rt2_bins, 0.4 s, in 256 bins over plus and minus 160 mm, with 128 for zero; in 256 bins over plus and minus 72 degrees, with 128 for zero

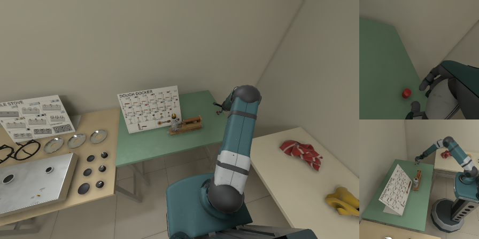R 657 -302 29, 14 15 -98, 72 -70 0, 15, tips 17 26 106, 17 68 108, 6 44 74. Base. Head -10 50. Camera 16 160 778, 63 -11 -77, -17 -98 0

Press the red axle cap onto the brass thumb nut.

0 143 131 112 128 127 129 216 128 128 128 128 128 128 128 128 128 128 128 128 128 128
